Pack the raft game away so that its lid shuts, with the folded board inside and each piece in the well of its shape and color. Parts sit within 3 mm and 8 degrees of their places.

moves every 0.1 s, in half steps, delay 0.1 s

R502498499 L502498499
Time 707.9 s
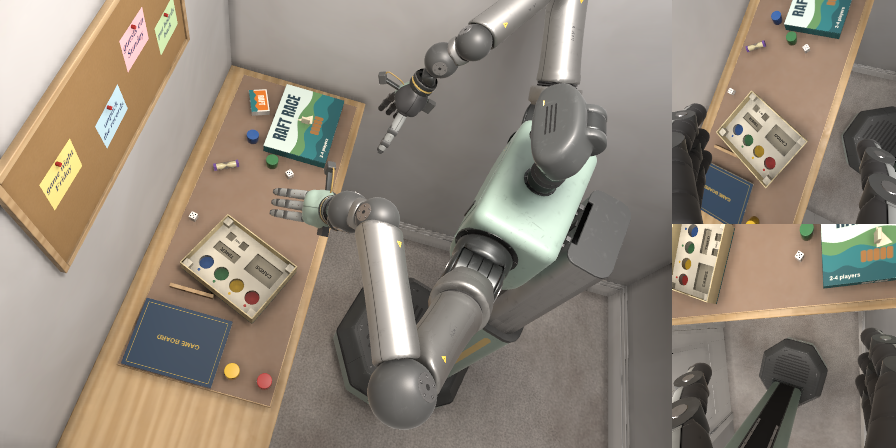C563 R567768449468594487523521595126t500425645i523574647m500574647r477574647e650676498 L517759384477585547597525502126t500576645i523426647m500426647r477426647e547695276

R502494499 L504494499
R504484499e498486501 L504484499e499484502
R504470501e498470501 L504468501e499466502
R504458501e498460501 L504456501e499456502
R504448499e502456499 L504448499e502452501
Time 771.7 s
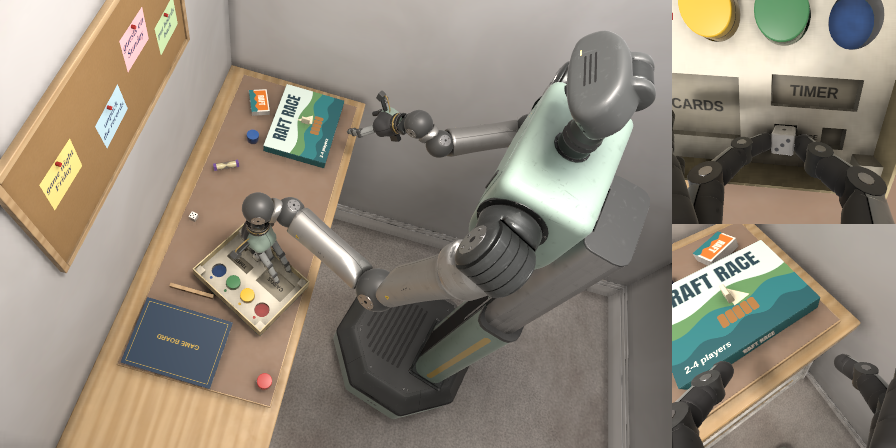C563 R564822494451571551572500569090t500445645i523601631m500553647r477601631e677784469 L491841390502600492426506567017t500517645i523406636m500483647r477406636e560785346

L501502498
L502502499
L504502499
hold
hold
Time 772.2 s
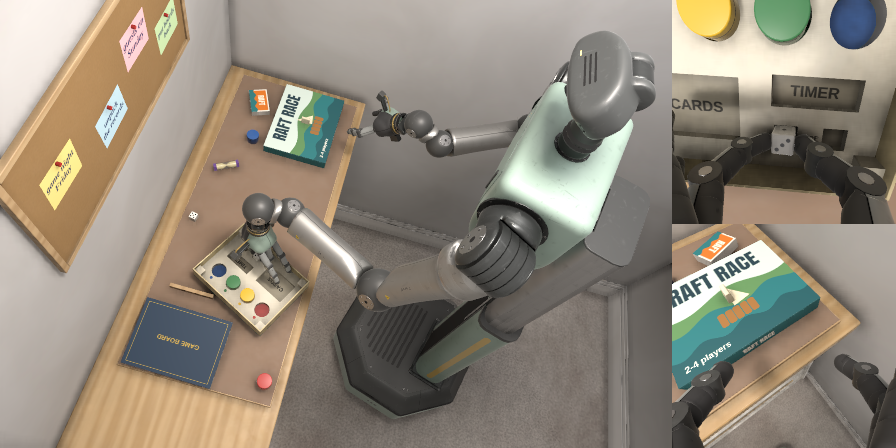C563 R564822494451571551572500569090t500445645i523601631m500553647r477601631e677784469 L491842390502600492426506567017t500517645i523406636m500483647r477406636e561785347

hold
Lm500504499
Lt500499500m500501500
L500498500t500501500m500499500
hold
Lt500502500m500499500
hold
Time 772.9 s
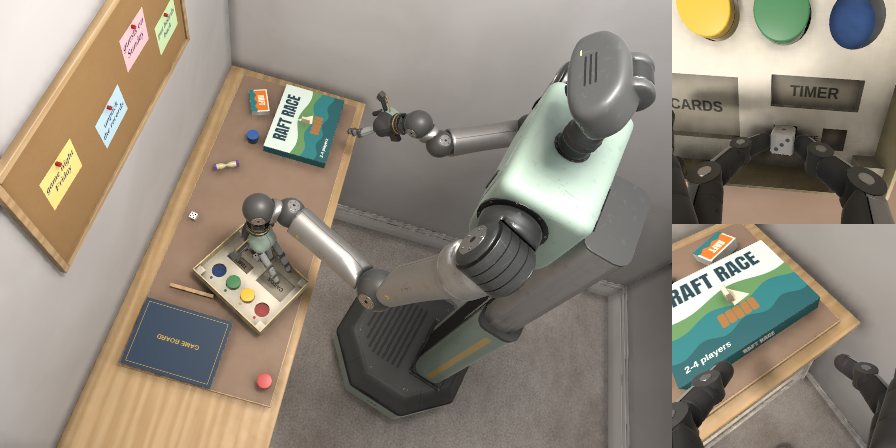C563 R564822494451571551572500569090t500445645i523601631m500553647r477601631e677784469 L491842390502600492426506567019t500518645i523406636m500481647r477406636e561785347

Lt500504500m500497500
Lt500505500
Lt500504500m500498500
Lt500502500
hold
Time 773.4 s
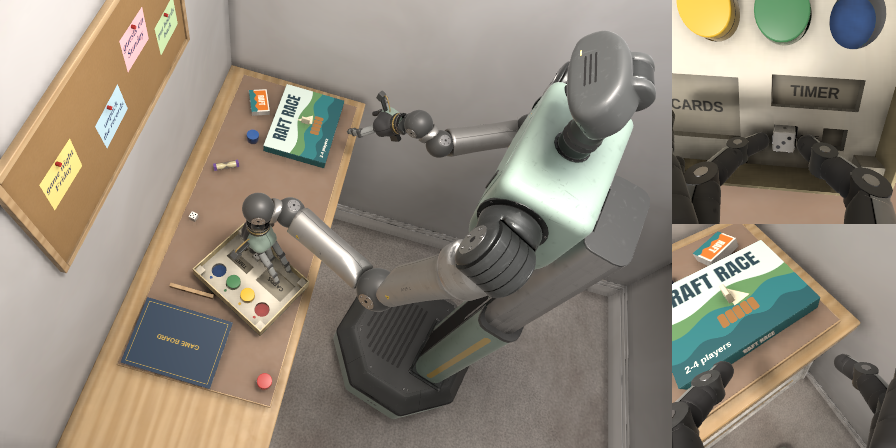C563 R564822494451571551572500569090t500445645i523601631m500553647r477601631e677784469 L491842390502600492426506567026t500522645i523406636m500479647r477406636e561785347

hold
L501470498
L506442498t500501500m500499500
L521424501503508503500t500505500i500496497m500496500r500496497
L546424502506516507500t500509500i500494495m500492500r500493495
L578442504509526510500t500511500i500493494m500490500r500493494
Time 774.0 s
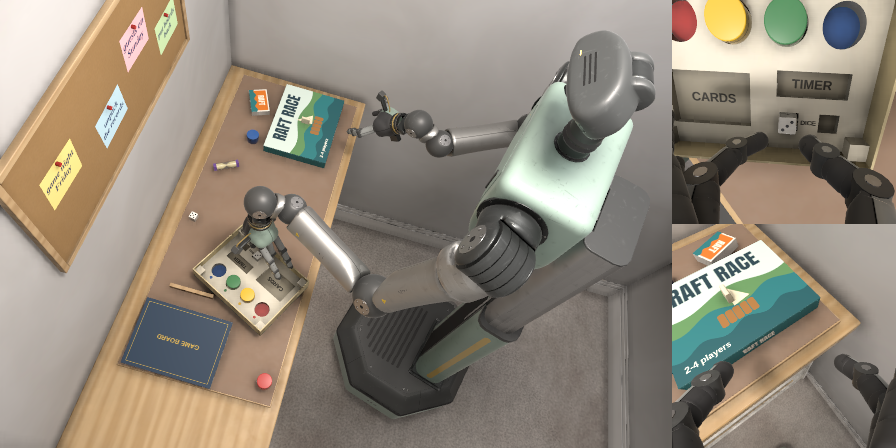C563 R564822494451571551572500569090t500445645i523601631m500553647r477601631e677784469 L495828390498600494430503571032t500525645i523404634m500476647r477403634e558785337

L599468507511534512500t500511500i500494495m500490500r500495495
L608484509510538514500r500497497
L608490511510540516500
L606492509509540520500r500498499
L599492507508542523500
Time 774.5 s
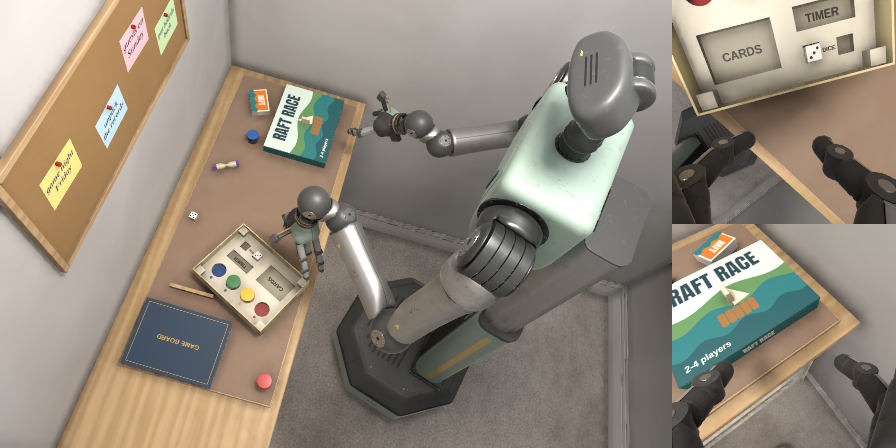C563 R564822494451571551572500569090t500445645i523601631m500553647r477601631e677784469 L523822393483598507460486590052t500536645i523398629m500466647r477398629e573788317

L583494501506544523500
L565496495507544525500
L543498491505544526500
L524500488503544528500
L504502482502544531500
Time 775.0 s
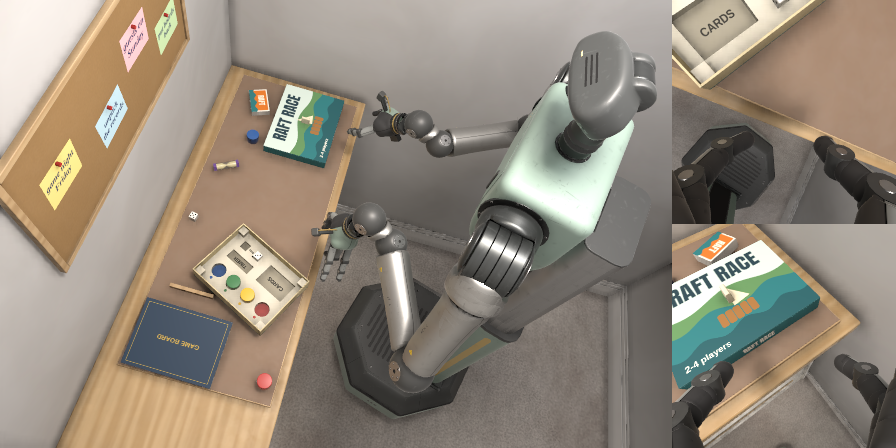C563 R564822494451571551572500569090t500445645i523601631m500553647r477601631e677784469 L537821392467592521500478598053t500536645i523398629m500466647r477397629e579783297

L487504481500542533500e620498468
L470504479498538533500e665504500
L455506470497536534500e652498514
L447512462495534535500e578484490
L442514461495534535500e508474459
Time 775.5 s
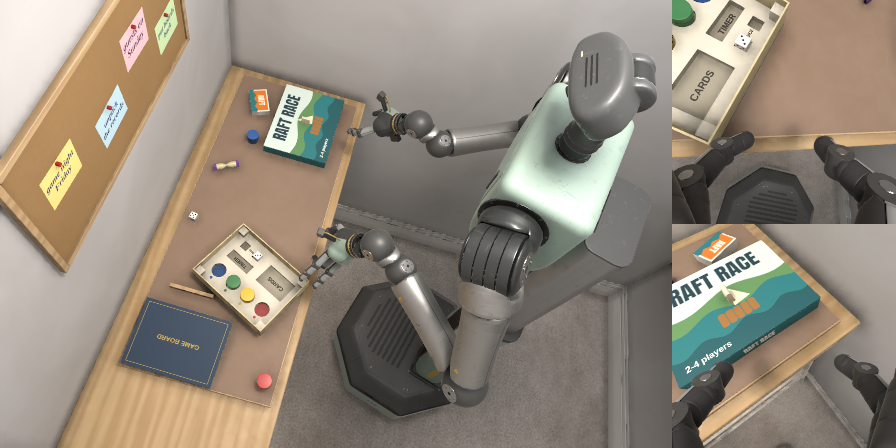C563 R564822494451571551572500569090t500445645i523601631m500553647r477601631e677784469 L528823386450579536545488589053t500536645i523398629m500466647r477397629e611781294

L446510469495528528500
L460506475495520522500
L480502489497510513500
L495500495
L502498499501500502500
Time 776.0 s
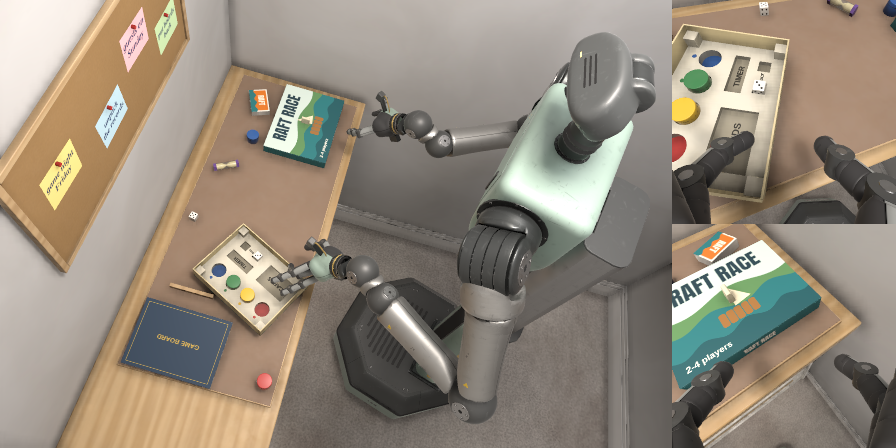C563 R564822493451571551572500569090t500445645i523601631m500553647r477601631e677784469 L518824381443571542559500580053t500536645i523398629m500466647r477397629e607777286

hold
L502498499
E499500
E486497
E461492
